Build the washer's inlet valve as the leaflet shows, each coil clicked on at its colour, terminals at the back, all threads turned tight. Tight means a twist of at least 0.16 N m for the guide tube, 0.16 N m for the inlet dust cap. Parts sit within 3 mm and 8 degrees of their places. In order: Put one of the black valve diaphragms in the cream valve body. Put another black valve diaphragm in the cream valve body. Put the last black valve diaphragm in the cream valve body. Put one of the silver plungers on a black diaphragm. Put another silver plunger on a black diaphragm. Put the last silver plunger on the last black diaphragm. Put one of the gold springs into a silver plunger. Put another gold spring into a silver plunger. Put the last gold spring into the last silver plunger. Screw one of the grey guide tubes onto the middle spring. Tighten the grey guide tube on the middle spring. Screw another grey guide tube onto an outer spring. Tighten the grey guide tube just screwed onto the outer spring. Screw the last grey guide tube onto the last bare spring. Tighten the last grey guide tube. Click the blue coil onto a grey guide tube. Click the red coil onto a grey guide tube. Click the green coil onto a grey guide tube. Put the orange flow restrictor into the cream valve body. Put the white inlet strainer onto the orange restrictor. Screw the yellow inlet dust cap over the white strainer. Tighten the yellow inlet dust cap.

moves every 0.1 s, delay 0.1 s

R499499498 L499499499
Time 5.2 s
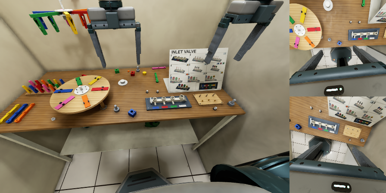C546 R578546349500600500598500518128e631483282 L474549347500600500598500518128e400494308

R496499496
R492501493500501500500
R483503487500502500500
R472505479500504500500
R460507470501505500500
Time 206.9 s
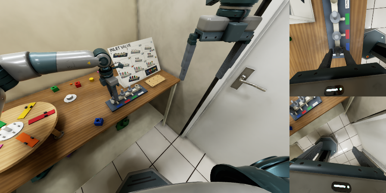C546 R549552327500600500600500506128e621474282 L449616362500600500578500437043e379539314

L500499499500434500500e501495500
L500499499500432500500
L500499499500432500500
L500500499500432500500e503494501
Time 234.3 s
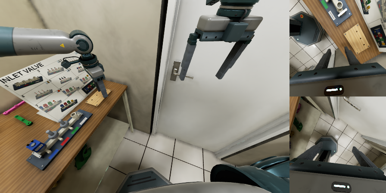C546 R549551327500600500600500506128e621474282 L438597353500600500432500574058e371518302

hold
hold
hold
hold
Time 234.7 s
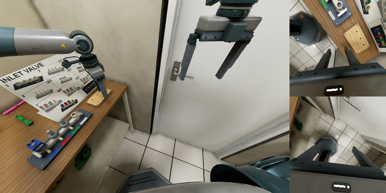C546 R549552328500600500600500506128e621474282 L438597353500600500432500574058e371518302

L494499496500498500496
L488500492500496500500
L476500485500491500500
L464500478500487500500
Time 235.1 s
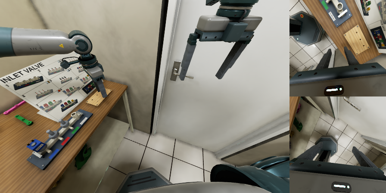C546 R549552327500600500600500506128e621474282 L436597352500600500430500572054e368518299

L450500470500483500500
L441501465500480500500e456506450
L437501462500478500500e455508443
L436501462500477500500e458512441
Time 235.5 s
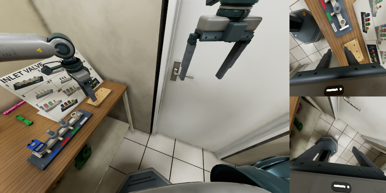C546 R549552327500600500600500506128e621474283 L419597342500600500417500556054e354520283

L436502461500477500500e462514439
L436502461500477500500
L436502461499477500500
L436503461499477500500
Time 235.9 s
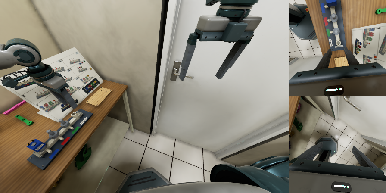C546 R549552328500600500600500506128e621474283 L396598329501600501405500530054e340526260

L436505461499477501500
L437507461500477501500
L437508461500477501500
L437509461499477501500
